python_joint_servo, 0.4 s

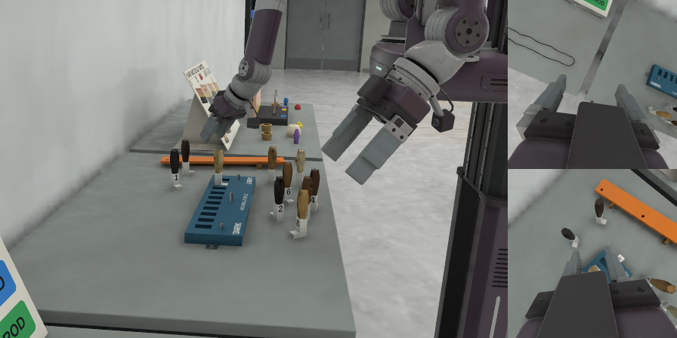R joints -18 52 31 86 67 -32 -19, 530 -149 155, 50 -35 -79, -56 -83 1, 46. L joints 78 29 20 128 -67 -37 5, 250 486 277, 60 15 -79, 26 -97 1, 94. Torso joints 883. Base. Camera 327 1191 474, 7 -95 -29, -100 -8 3
right.servo_j([-0.313, 0.906, 0.534, 1.497, 1.176, -0.551, -0.323])
right.gripper.move(0.046)
left.servo_j([1.365, 0.508, 0.352, 2.234, -1.176, -0.650, 0.090])
left.gripper.move(0.094)
torso.move(0.883)
base.move(0.000, 0.000, 0.000)

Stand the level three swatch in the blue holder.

right.servo_j([-0.052, 0.854, 0.678, 1.387, 0.494, -0.484, -0.172])
left.servo_j([1.365, 0.510, 0.351, 2.232, -1.177, -0.649, 0.092])
